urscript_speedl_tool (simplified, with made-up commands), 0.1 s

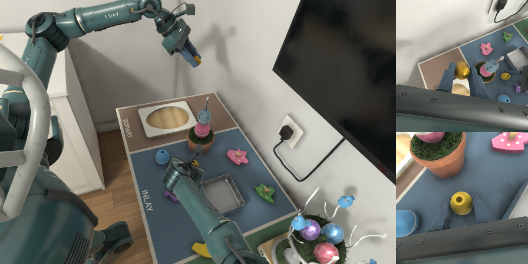R 57 662 442, 27 71 65, 92 0 -38, 38. L 35 379 675, 69 73 -4, -22 15 -96, 26. Base. Camera 689, 8 73 68, 99 -11 0

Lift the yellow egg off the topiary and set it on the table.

right: speedl(in_tool([0.000, 0.000, 0.000, 0.00, 0.00, 0.00]), a=5)
right: rq_move(176)
left: speedl(in_tool([0.000, 0.000, 0.000, 0.00, 0.00, 0.00]), a=5)
left: rq_move(254)
set_base([0.000, 0.000, 0.00])
